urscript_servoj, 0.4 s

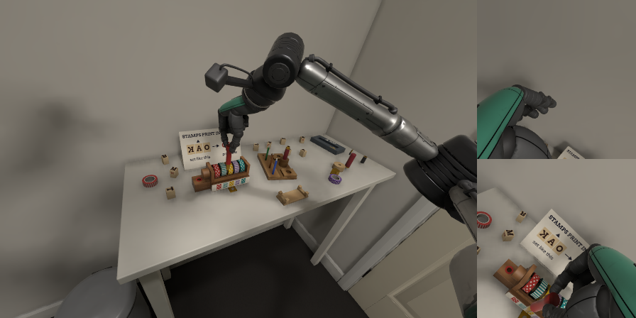R joints 106 61 -67 116 74 -85 44, 537 -192 175, 0 -1 -100, 99 16 0, 4, tips 15 34 124, 16 60 125, 6 45 63, -10 42 56, -22 42 51. L joints 110 51 -41 134 64 -93 139, 455 80 413, 55 -78 -32, -80 -60 9, 96, tips 15 12 123, 21 -106 124, 4 -106 125, -13 -107 122, -28 -104 102. Torso joints 149. Base. Head -25 21. Camera 198 -39 385, 73 -40 -55, -41 -91 11
servoj([1.8415, 1.0627, -1.1746, 2.0277, 1.2959, -1.4869, 0.7717]) # right
rq_move(245) # right
set_thumb([0.015, 0.034, 0.124]) # right
set_index([0.016, 0.060, 0.125]) # right
set_middle([0.006, 0.045, 0.063]) # right
set_ring([-0.010, 0.042, 0.056]) # right
set_little([-0.022, 0.042, 0.051]) # right
servoj([1.9166, 0.8940, -0.7073, 2.3339, 1.1224, -1.6249, 2.4322]) # left
rq_move(0) # left
set_thumb([0.015, 0.012, 0.123]) # left
set_index([0.021, -0.106, 0.124]) # left
set_middle([0.004, -0.106, 0.125]) # left
set_ring([-0.013, -0.107, 0.122]) # left
set_little([-0.028, -0.104, 0.102]) # left
set_torso([0.149])
set_base([0.000, 0.000, 0.0000])
set_head([-0.4359, 0.3583])

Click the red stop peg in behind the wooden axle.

servoj([1.7772, 0.8548, -1.2343, 1.9201, 1.1685, -1.4153, 0.8099]) # right
rq_move(255) # right
set_thumb([0.018, 0.057, 0.115]) # right
set_index([0.020, 0.039, 0.116]) # right
set_middle([0.006, 0.045, 0.064]) # right
set_ring([-0.010, 0.042, 0.057]) # right
set_little([-0.021, 0.041, 0.052]) # right
servoj([1.9158, 0.8945, -0.7070, 2.3345, 1.1225, -1.6238, 2.4321]) # left
set_base([0.000, 0.000, -0.0001])
set_head([-0.4381, 0.3572])
